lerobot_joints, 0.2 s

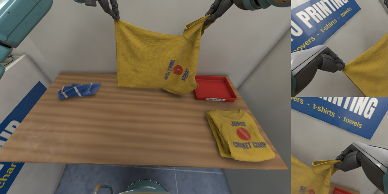R joints 102 54 -73 102 57 -62 70, 620 -223 437, 41 34 -84, 91 -20 36, 0, tips 14 39 125, 22 49 125, 4 46 125. L joints 93 31 -60 78 64 -54 17, 681 118 432, 41 -23 -88, -77 43 -47, 0, tips 14 -47 123, 22 -48 125, 4 -46 124. Torso joints 329. Base. Head 0 50. Camera 137 0 581, 64 0 -77, 0 -100 0
{"right_j1.pos": 102.3, "right_j2.pos": 53.6, "right_j3.pos": -73.3, "right_j4.pos": 102.3, "right_j5.pos": 57.3, "right_j6.pos": -61.6, "right_j7.pos": 70.3, "right_grip.pos": 0, "right_thumb_x.pos": 14.3, "right_thumb_y.pos": 39.0, "right_thumb_z.pos": 124.8, "right_index_x.pos": 21.6, "right_index_y.pos": 49.1, "right_index_z.pos": 125.3, "right_middle_x.pos": 4.0, "right_middle_y.pos": 45.9, "right_middle_z.pos": 125.0, "left_j1.pos": 93.3, "left_j2.pos": 31.1, "left_j3.pos": -59.5, "left_j4.pos": 78.3, "left_j5.pos": 64.2, "left_j6.pos": -54.5, "left_j7.pos": 16.7, "left_grip.pos": 0, "left_thumb_x.pos": 13.8, "left_thumb_y.pos": -46.5, "left_thumb_z.pos": 123.4, "left_index_x.pos": 21.8, "left_index_y.pos": -48.4, "left_index_z.pos": 125.1, "left_middle_x.pos": 4.4, "left_middle_y.pos": -45.7, "left_middle_z.pos": 124.0, "t1.pos": 329.2, "forward.pos": 0.0, "left.pos": 0.0, "turn_left.pos": 0.0, "pan.pos": 0.0, "tilt.pos": 50.0}

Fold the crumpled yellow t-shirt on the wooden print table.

{"right_j1.pos": 102.4, "right_j2.pos": 53.5, "right_j3.pos": -73.2, "right_j4.pos": 102.1, "right_j5.pos": 57.5, "right_j6.pos": -61.7, "right_j7.pos": 70.2, "right_grip.pos": 0, "right_thumb_x.pos": 20.2, "right_thumb_y.pos": 75.5, "right_thumb_z.pos": 104.5, "right_index_x.pos": 18.0, "right_index_y.pos": 23.8, "right_index_z.pos": 111.2, "right_middle_x.pos": 5.8, "right_middle_y.pos": 35.1, "right_middle_z.pos": 118.2, "left_j1.pos": 93.3, "left_j2.pos": 31.1, "left_j3.pos": -59.5, "left_j4.pos": 78.3, "left_j5.pos": 64.3, "left_j6.pos": -54.6, "left_j7.pos": 16.6, "left_grip.pos": 0, "left_thumb_x.pos": 20.0, "left_thumb_y.pos": -78.4, "left_thumb_z.pos": 105.6, "left_index_x.pos": 17.8, "left_index_y.pos": -24.8, "left_index_z.pos": 112.1, "left_middle_x.pos": 5.1, "left_middle_y.pos": -36.8, "left_middle_z.pos": 118.6, "t1.pos": 329.3, "forward.pos": 0.0, "left.pos": 0.0, "turn_left.pos": 0.0, "pan.pos": 0.0, "tilt.pos": 50.0}
